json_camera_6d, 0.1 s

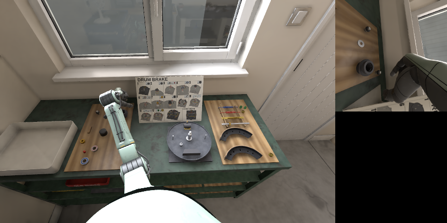R -255 -59 927, 44 25 86, -63 -60 49, 30, tips 19 22 148, 20 90 150, 8 52 90, -13 48 80. Base. Head -14 48. Camera 778, 0 -67 -74
{"arm": {"position": [-0.255, -0.059, 0.927], "rotation": [-0.636, 0.764, 0.108, -0.633, -0.596, 0.493], "gripper": 0.030, "thumb": [0.019, 0.022, 0.148], "index": [0.020, 0.090, 0.150], "middle": [0.008, 0.052, 0.090], "ring": [-0.013, 0.048, 0.080]}, "base": [0.000, 0.000, 0.000], "head": [-0.248, 0.834]}

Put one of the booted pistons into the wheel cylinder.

{"arm": {"position": [-0.274, -0.056, 0.979], "rotation": [-0.490, 0.865, 0.111, -0.784, -0.493, 0.378], "gripper": 0.030, "thumb": [0.019, 0.022, 0.148], "index": [0.019, 0.090, 0.150], "middle": [0.008, 0.052, 0.089], "ring": [-0.014, 0.048, 0.079]}, "base": [0.000, 0.000, 0.000], "head": [-0.248, 0.834]}
